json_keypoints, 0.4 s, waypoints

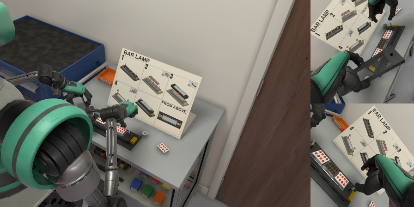R 441 -82 112, 23 -3 -97, 93 30 21, 27, tips 15 18 124, 15 76 126, 6 44 74, -10 40 66, -22 39 60. L 396 144 110, 0 0 -100, -85 53 0, 47, tips 15 -16 124, 24 -78 125, 7 -78 125, -10 -43 56, -22 -42 51. Base. Camera -199 -571 939, 65 36 -67, 52 -85 5
{"right": {"points": [413.6, -78.5, 228.4, 419.3, -89.2, 106.7, 462.8, -75.1, 116.5], "thumb": [14.6, 18.1, 124.3], "index": [15.2, 75.9, 125.5], "middle": [6.0, 44.0, 74.3], "ring": [-9.6, 40.4, 66.0], "little": [-21.6, 38.8, 59.5]}, "left": {"points": [395.3, 144.1, 230.3, 367.1, 161.7, 110.2, 424.5, 126.1, 110.4], "thumb": [15.0, -15.6, 124.5], "index": [24.0, -77.9, 125.2], "middle": [7.1, -78.3, 124.9], "ring": [-10.1, -43.1, 55.8], "little": [-22.1, -41.7, 50.9]}, "base": [0.0, 0.0, 0.000]}

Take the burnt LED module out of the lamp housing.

{"right": {"points": [421.6, -31.5, 220.3, 408.6, -37.0, 98.9, 454.9, -31.3, 102.7], "thumb": [14.7, 18.3, 124.3], "index": [14.8, 75.2, 125.5], "middle": [6.0, 44.0, 74.5], "ring": [-9.7, 39.9, 65.6], "little": [-21.1, 38.9, 58.8]}, "left": {"points": [389.6, 178.4, 230.5, 368.9, 194.6, 110.5, 410.1, 161.4, 110.6], "thumb": [19.0, -57.4, 110.2], "index": [21.6, -54.4, 119.4], "middle": [5.4, -57.8, 117.9], "ring": [-10.4, -42.5, 56.0], "little": [-21.5, -41.3, 51.2]}, "base": [0.0, -0.1, 0.000]}
